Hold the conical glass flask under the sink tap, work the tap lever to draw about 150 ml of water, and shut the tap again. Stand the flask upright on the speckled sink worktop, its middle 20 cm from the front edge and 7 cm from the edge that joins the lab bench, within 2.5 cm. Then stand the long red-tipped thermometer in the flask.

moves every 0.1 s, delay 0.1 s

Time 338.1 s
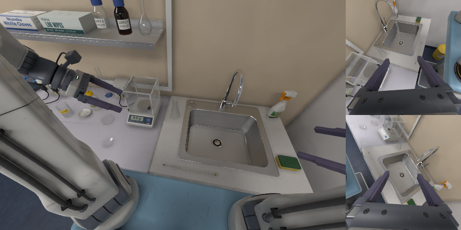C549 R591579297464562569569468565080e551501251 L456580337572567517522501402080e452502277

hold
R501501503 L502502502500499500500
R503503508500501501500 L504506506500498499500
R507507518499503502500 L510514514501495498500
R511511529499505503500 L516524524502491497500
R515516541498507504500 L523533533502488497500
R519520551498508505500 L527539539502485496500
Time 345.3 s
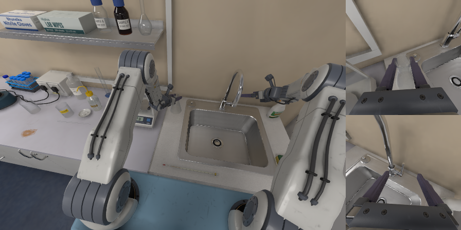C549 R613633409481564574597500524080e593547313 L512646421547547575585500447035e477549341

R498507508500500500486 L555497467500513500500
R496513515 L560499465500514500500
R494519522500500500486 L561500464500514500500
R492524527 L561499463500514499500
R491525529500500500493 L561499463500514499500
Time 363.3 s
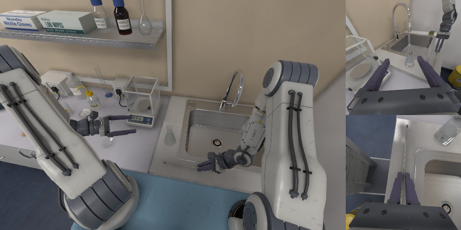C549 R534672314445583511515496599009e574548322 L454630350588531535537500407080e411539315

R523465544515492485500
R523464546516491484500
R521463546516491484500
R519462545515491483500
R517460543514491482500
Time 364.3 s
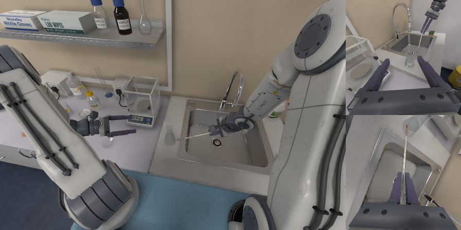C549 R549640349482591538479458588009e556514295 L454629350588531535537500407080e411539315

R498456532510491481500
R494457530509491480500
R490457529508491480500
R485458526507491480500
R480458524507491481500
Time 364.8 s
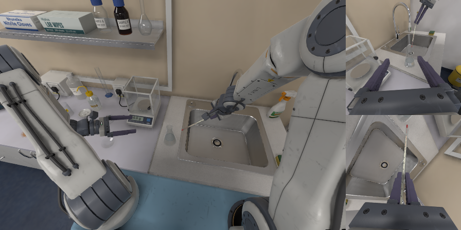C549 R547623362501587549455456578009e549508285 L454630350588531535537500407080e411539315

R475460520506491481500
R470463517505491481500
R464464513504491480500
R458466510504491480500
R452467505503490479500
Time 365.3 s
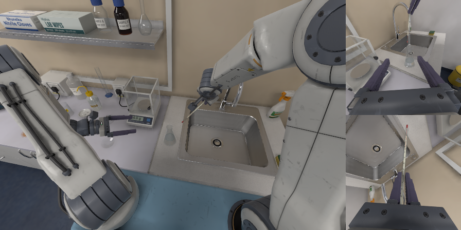C549 R535607369517581557435466568009e541507280 L454630350588531535537500407080e411539315

R447470500502490479500
R445473495502490479500
R444478490501491480500
R445482485501491481500
R448486483500492483500
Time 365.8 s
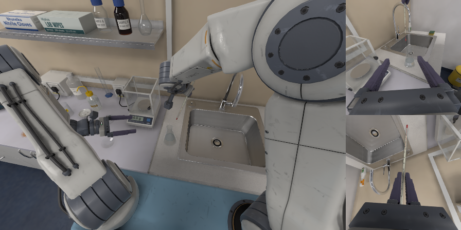C549 R514596368532572562419486557009e529510280 L454630350588531535537500407080e411539315

R457490483500494486500
R469494487500496490500
R482497492500497494500
hold
hold
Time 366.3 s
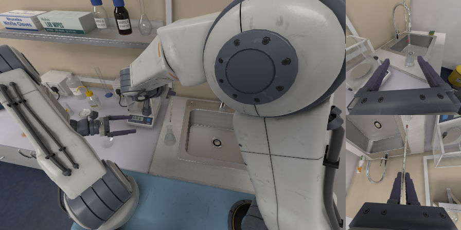C549 R500592363538566565414499551009e522512279 L454630350588531535537500407080e411539315

hold
hold
R500505499
R499511499
R499521498
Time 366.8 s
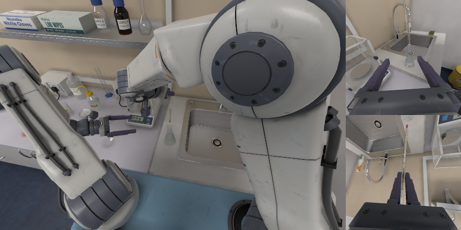C549 R499593362538566565414500551009e521513279 L454629350588531535537500407080e411539315

R498530497
R498537497
R498542497499500501500
R499547497498500502500
R499550497497500502500
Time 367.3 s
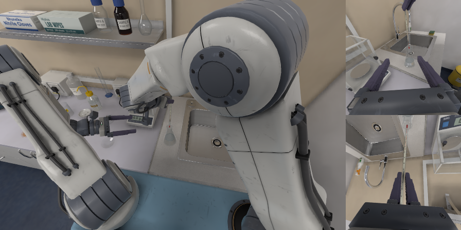C549 R498606362538566565414500551009e515517284 L454630350588531535537500407080e411539315

R499551498496500502500
R499551498496500502500
R500545499496500502500
R500539499496500503500
R500530500
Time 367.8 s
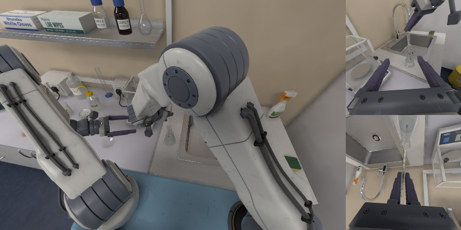C549 R498626361536570561414500551009e509525291 L454630350588531535537500407080e411539315

R500523501497500502500
R500515501
R501510501498500501500
hold
R501503500500500500521
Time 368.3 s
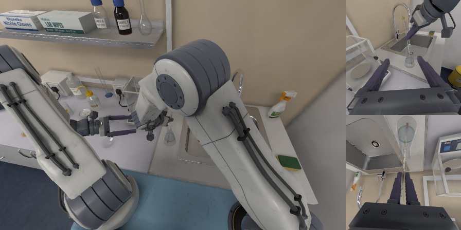C549 R498634361535573559414500551009e508529294 L454629350588531535537500407080e411539315

R500501500500500500500
hold
hold
hold
hold
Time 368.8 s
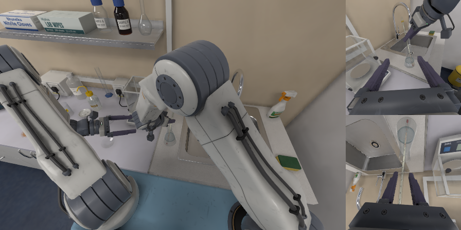C549 R498635361535573559414500551030e508529294 L454630350588531535537500407080e411539315

R499496497500500500504
R496492493500500500515
R492483487
R490476481500500500512
R494472477
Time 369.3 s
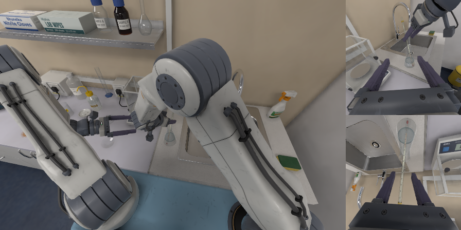C549 R497633359535573559414500551045e508527292 L454630350588531535537500407080e411539315

R502472475500500500510
R518475476
R533478478500500500509
R544481480
R547484482500500500504
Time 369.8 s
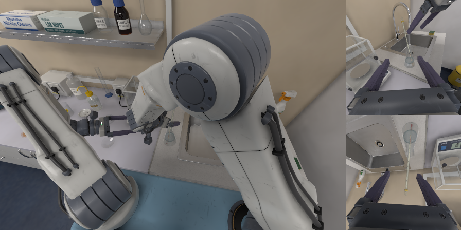C549 R500622350534573559414500551076e514518283 L454630350588531535537500407080e411539315

R540488485
R530491489
R517495494
hold
R503499499
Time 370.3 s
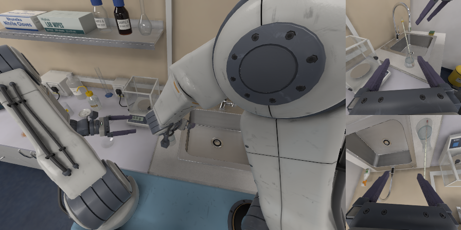C549 R515617344534573559414499550080e525510277 L454629350588531535537500407080e411539315

hold
hold
hold
hold
hold
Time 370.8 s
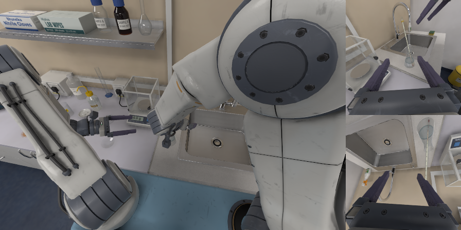C549 R516617344534573559414500551080e525510277 L454629350588531535537500407080e411539315

hold
hold
hold
hold
hold
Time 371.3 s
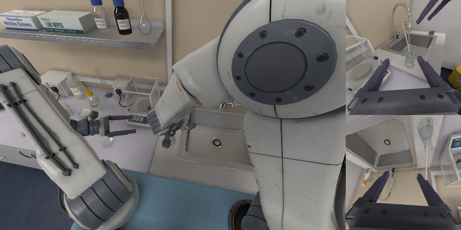C549 R516617344534573559414500551080e525510277 L454629350588531535537500407080e411539315

hold
hold
hold
hold
hold
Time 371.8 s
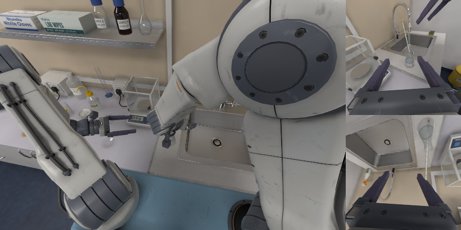C549 R516617344534573559414500551080e525510277 L454629350588531535537500407080e411539315

done
